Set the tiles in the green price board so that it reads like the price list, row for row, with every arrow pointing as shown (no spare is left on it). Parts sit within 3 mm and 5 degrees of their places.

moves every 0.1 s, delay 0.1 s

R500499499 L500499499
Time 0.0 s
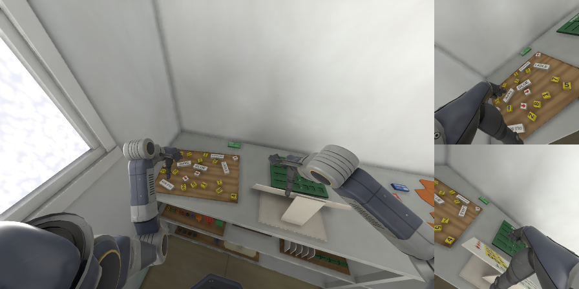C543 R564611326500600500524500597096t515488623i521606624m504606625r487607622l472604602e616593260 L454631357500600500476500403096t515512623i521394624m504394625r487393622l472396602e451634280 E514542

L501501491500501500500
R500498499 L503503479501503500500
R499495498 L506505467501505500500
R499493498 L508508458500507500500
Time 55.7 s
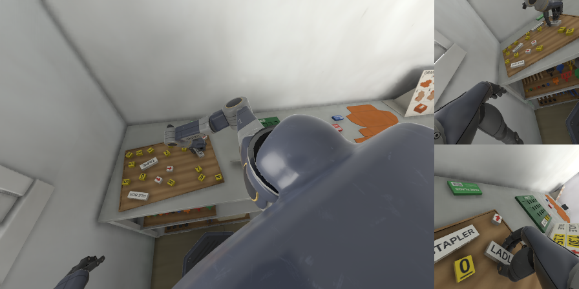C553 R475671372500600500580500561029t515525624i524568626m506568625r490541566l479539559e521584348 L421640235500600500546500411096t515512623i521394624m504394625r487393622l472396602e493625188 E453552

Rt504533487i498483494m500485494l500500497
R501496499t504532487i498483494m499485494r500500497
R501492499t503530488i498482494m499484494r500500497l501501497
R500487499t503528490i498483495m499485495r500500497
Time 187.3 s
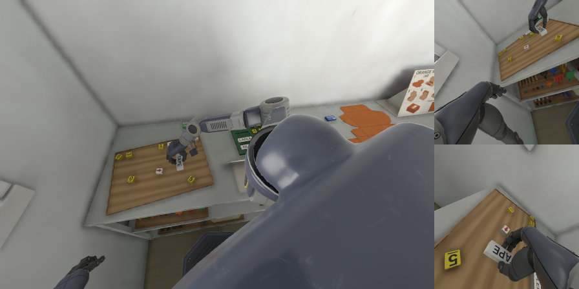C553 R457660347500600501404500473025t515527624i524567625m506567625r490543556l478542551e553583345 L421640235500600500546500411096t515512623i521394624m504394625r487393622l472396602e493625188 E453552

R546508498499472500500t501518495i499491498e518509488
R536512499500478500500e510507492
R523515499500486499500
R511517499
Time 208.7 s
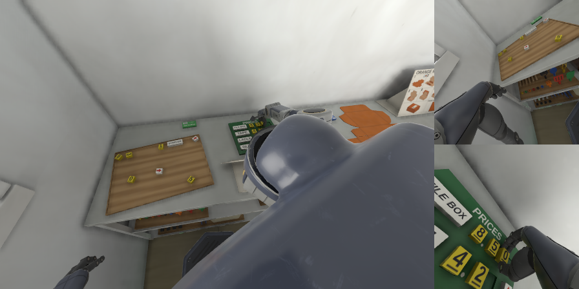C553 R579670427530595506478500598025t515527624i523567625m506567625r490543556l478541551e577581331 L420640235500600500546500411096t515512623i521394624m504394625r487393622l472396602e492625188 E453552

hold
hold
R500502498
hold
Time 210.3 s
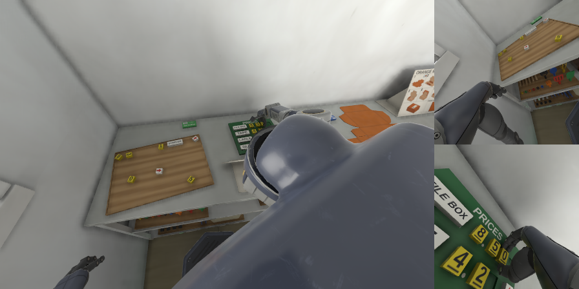C553 R578670427530595506478500598035t514522624i523572626m507572625r490543556l478541551e577582331 L420640235500600500546500411096t515512623i521394624m504394625r487393622l472396602e492625188 E453552

R475477491500507502500i501502500r500499503e506477502
R462483487500510503500i500499500r500501504l500500502e502483503
R452488486500512504500r500501503l500500502e497491505
R446491484499514504500r500501503e491494509
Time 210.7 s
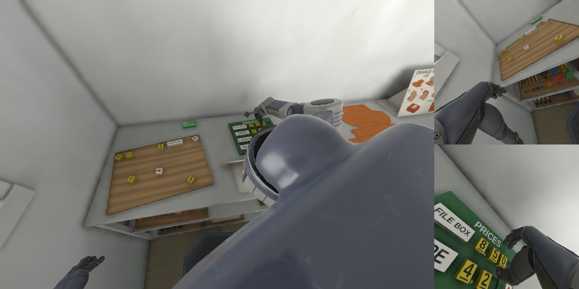C553 R568662424528596504487500599047t515516624i524578625m507578625r490541561l479539556e579573331 L420640235500600500546500411096t515512623i521394624m504394625r487393622l472396602e492625188 E453552

R442494483499515505500r500500502l501500502e486500512
R441496483500515505500e482504514
R441498482501515505500r500499501l500500502e478508515
R441499481501516505500r500499501e474508516
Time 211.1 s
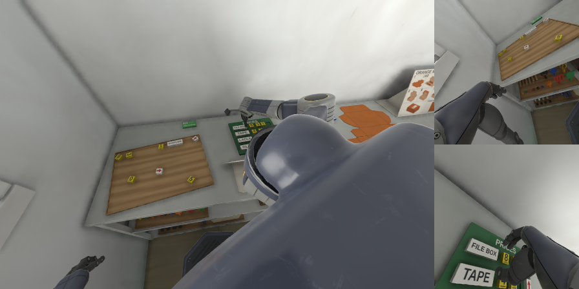C553 R544659417521598498508500600047t515516624i524578625m507578625r490542564l479539558e574572336 L420640235500600500546500411096t515512623i521394624m504394625r487393622l472396602e492625188 E453552

R442500481500516505500e469510517
R442501482501515505500r500499501e466512516
R441502481501515505500e462512515
R441503481501515504500e456512514
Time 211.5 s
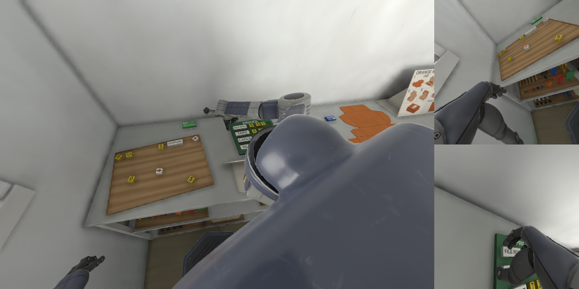C553 R518659409513599496531500595047t515516624i524578625m507578625r490540566l478539559e561577343 L420640235500600500546500411096t515512623i521394624m504394625r487393622l472396602e492625188 E453552

R442504481502515504500e452513512
R442505482503515504500e450514508
R443506482502515504500e447514504
R444507482502514504500e445512500
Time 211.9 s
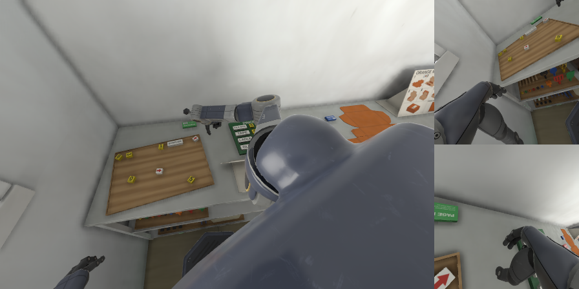C553 R492661402506600497552500585047t515516624i524578625m507578625r490540566l478539559e541582348 L421640235500600500546500411096t515512623i521394624m504394625r487393622l472396602e493625188 E453552

R452509483502512503500e450511496
R464511487502509502500e459509494
R479510493502505502500
R492506497
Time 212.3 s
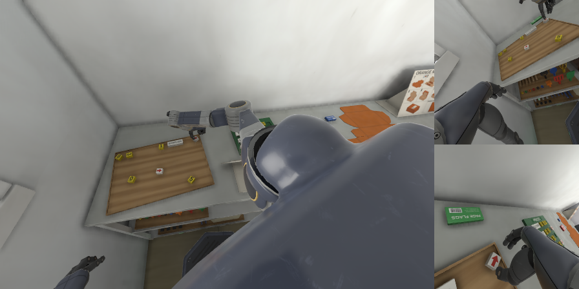C553 R471666395501600499567500574047t515516624i524578625m507578625r490540566l478539559e521587347 L421640235500600500546500411096t515512623i521394624m504394625r487393622l472396602e493625188 E453552

R499502499
R501500499500500500500
hold
hold
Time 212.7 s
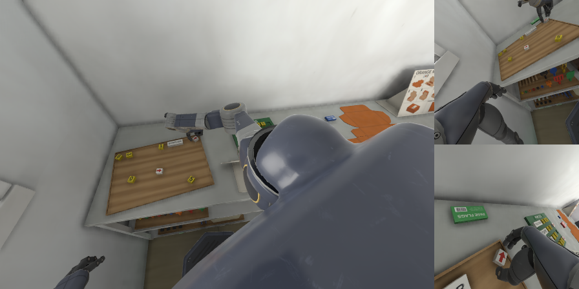C553 R469668394500600499568500573047t515516624i524578625m507578625r490540566l478539559e518588346 L421640235500600500546500411096t515512623i521394624m504394625r487393622l472396602e493625188 E453552

hold
R501505500t500508500i500492500m500492500
R501510501t500512500i500488500m500488500
R500508500501500500500t500508500i500492500m500492500
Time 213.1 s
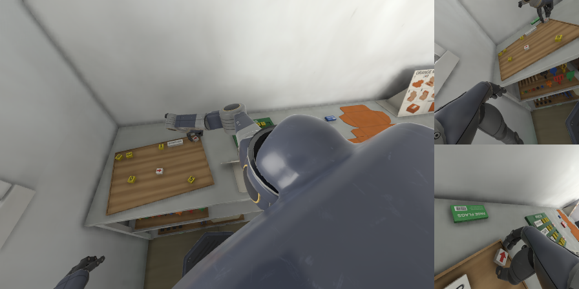C553 R469670395500600499568500573039t515520624i524574625m507574625r490540566l478539559e518589346 L421640235500600500546500411096t515512623i521394624m504394625r487393622l472396602e493625188 E453552

Rt500509498i500496499m500496498r500500499l501500499
Rt502521493i499491497m499491496r500500497l501501498
Rt503533487i498484495m499484493l501500497
R501497499t504533486i498482494m499483493r500500497
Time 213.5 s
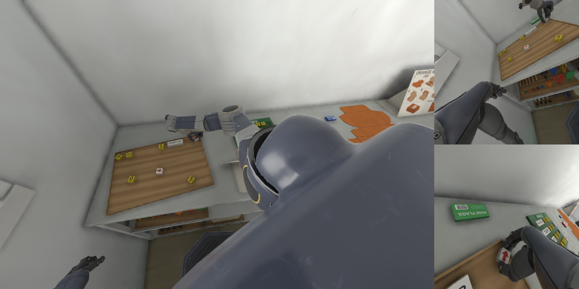C553 R469671395500600500568500573025t515528623i524568625m506568624r490540564l479539558e517590345 L421640235500600500546500411096t515512623i521394624m504394625r487393622l472396602e493625188 E453552

R501493499m499482493r500500497l500500498
R500486499r500500497l500500498
R500481499t503530488i498483495m500484494r500500497l501501498
R500479499t502528490i498484496m500485495r500500497l501501498
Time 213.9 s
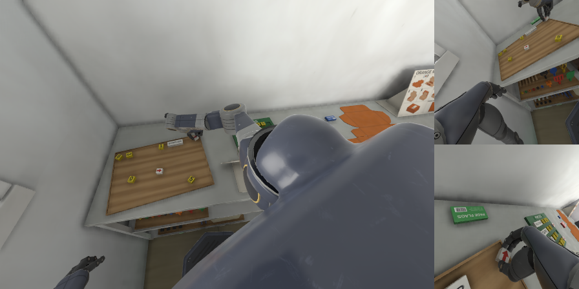C553 R469667395500600500568500573024t516529623i524568625m506567624r490540561l479539555e518589346 L421640235500600500546500411096t515512623i521394624m504394625r487393622l472396602e493625188 E453552

R501478499t502524491i498486496m500487495l500501498
R501480499t501521493i498489497m499489496r500501498l500500498
R500483499t501517495i499491498m499491497r500501498l500500498
R500491499t501515496i499492498m499492497l500501498e500493502
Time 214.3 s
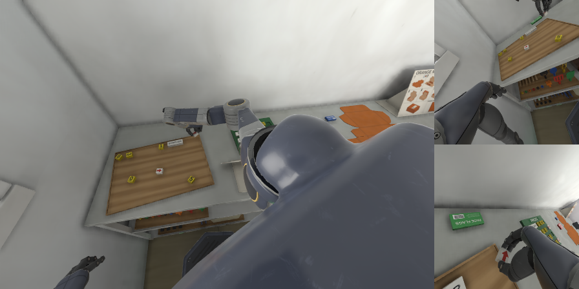C553 R469659395500600500568500573025t515528624i523568625m506567625r491540558l479540553e520585348 L421640235500600500546500411096t515512623i521394624m504394625r487393622l472396602e493625188 E453552

Rt501514496r499501499
R500499499
Rt501517495i499491497r499501499l500501500
Rt502522493i499489497m500489496r500502499
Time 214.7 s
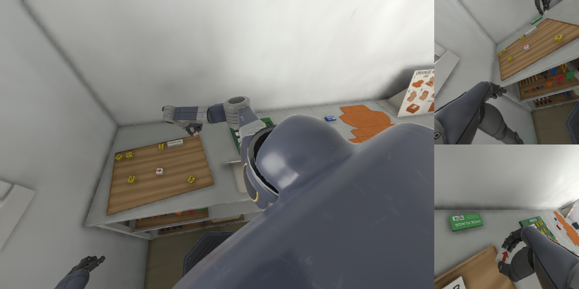C553 R469658395500600500568500573025t515527624i523568625m506567625r490541557l478541551e521583348 L421640235500600500546500411096t515512623i521394624m504394625r487393622l472396602e493625188 E453552

Rt502523493i499488497 B496494500
Rt502525492i499487497m500487496 B488485500
B480474500
Rt502524492m500488496 B473464500
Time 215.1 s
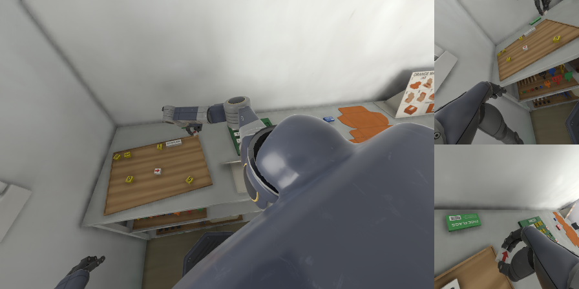C553 R470658395501600500568499573024t515528624i524567625m506567625r490543556l478542551e522583348 L422641235501600500546500411096t515512623i521394624m504394625r487393622l472396602e494625188 E453552

Rt501522493i499489497m499489496 B467456500
Rt501519494i499490497m499491496 B463452500
Rt501517495i499491497 B462451500
Rt501516496i499492498m500492497 B463453500
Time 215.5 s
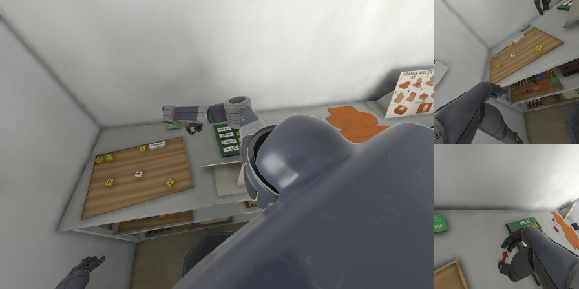C553 R469657395500600500568500573025t515527624i524567625m506567625r490543556l478542551e517583348 L421640235500600500546500411096t515512623i521394624m504394625r487393622l472396602e490624187 E453552

B466456500
Rt501517495 B471462499
B477469500
B484479500
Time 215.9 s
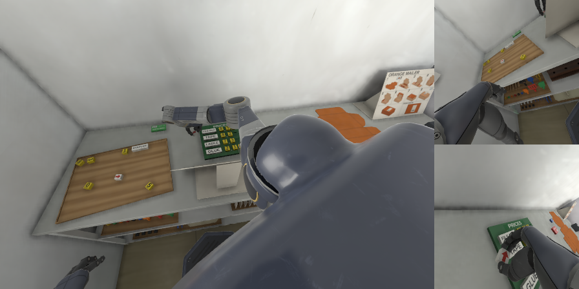C553 R468657395500600500568500573025t515527624i524567625m507567625r490543556l478542551e517583348 L420640235500600500546500411096t515512623i521394624m504394625r487393622l472396602e490625187 E453552

B492490500
hold
hold
hold
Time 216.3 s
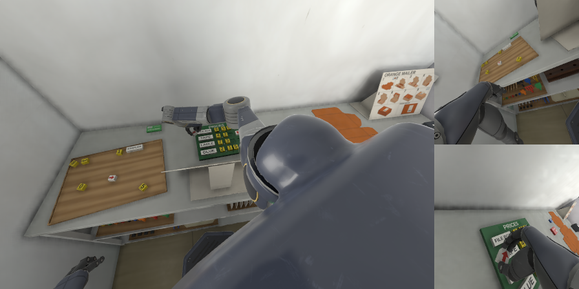C553 R468657395500600500568500573025t515527624i524567625m507567625r490543556l478542551e520583348 L420640235500600500546500411096t515512623i521394624m504394625r487393622l472396602e492625188 E453552

hold
hold
hold
hold
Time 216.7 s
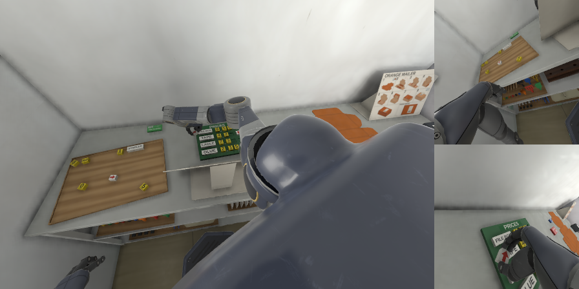C553 R469658395500600500568500573025t515527624i524567625m507567625r490543556l478542551e520583348 L421640235500600500546500411096t515512623i521394624m504394625r487393622l472396602e493625187 E453552

hold
hold
R517497506500493500500t502517495
R535496513500485500500
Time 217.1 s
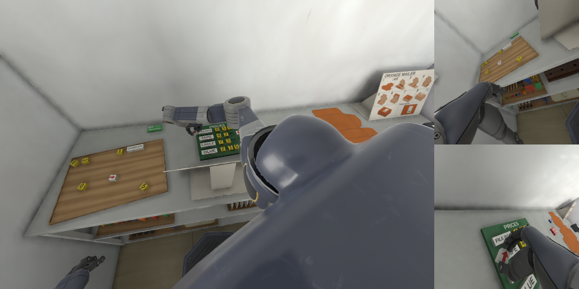C553 R470658395500600500567500574025t515527624i524567625m507567625r490543556l478542551e521583348 L421640235500600500546500411096t515512623i521394624m504394625r487393622l472396602e493625188 E453552

R550497518500480500500e561492500
R556500520500477501500e565489495
R558501521500476501500e564489489
R557502521500475500500e558490484
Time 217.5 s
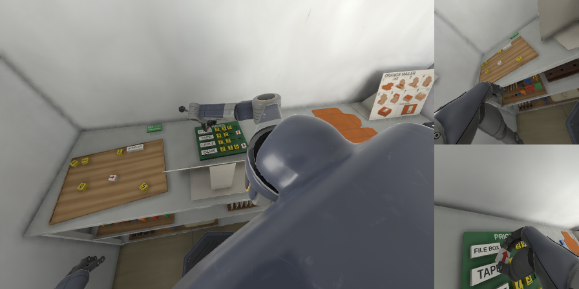C553 R491657404500600500541500591025t515527624i524567625m507567625r490543556l478542551e544580348 L421640235500600500546500411096t515512623i521394624m504394625r487393622l472396602e493625187 E453552

R557503521500475500500e552492480
R557504521500476500500e545490479
R555507520500477500500e534493481
R551508519500477500500e524495485
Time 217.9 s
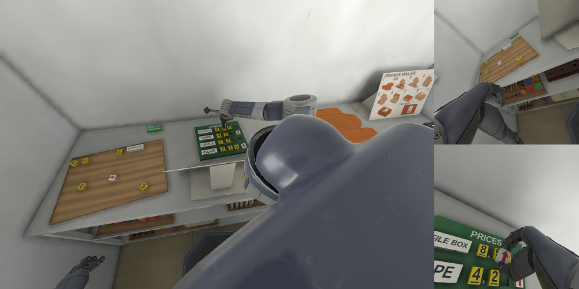C553 R516659413500600499505501600025t515527624i524567625m507567625r490543556l478542551e567576340 L420640235500600500546500411096t515512623i521394624m504394625r487393622l472396602e493625188 E453552

R541510516501481501500e514499490
R531513512502486500500e506505494
R517513506501492500500t502517495i498491497
R507510502
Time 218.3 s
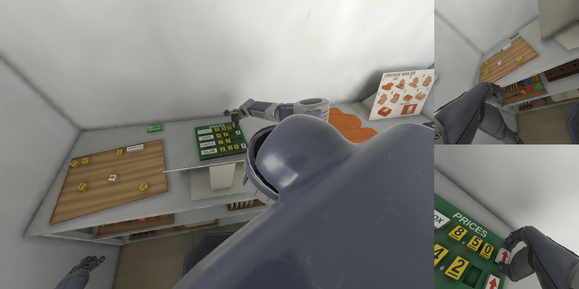C553 R532665420500600500481500598025t515527624i524567625m507567625r490543556l478542551e574576335 L420640235500600500546500411096t515512623i521394624m504394625r487393622l472396602e492625188 E453552

R500507499
R499504498t503519494i499490497m499491497
Rt503520494
Rt502521494
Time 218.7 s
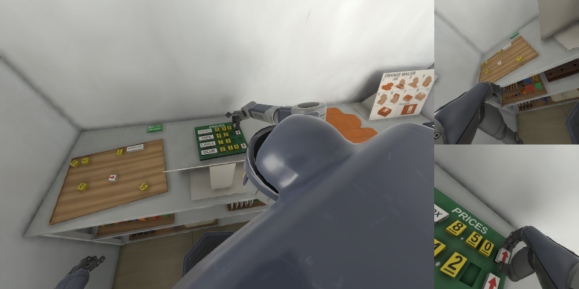C553 R533668420500600500480500598025t516527624i523567625m506567625r490543556l478542551e573579335 L420640235500600500546500411096t515512623i521394624m504394625r487393622l472396602e493625188 E453552

hold
R500499499
hold
Rt501519494
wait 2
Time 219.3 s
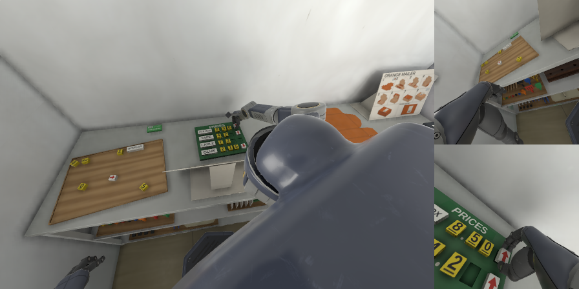C553 R533668420500600500480500598025t516527624i523567625m506567625r490543556l478542551e573579335 L420640235500600500546500411096t515512623i521394624m504394625r487393622l472396602e493625188 E453552

R500501499500498500500
R500503499500496500500
R499504499
R499504499
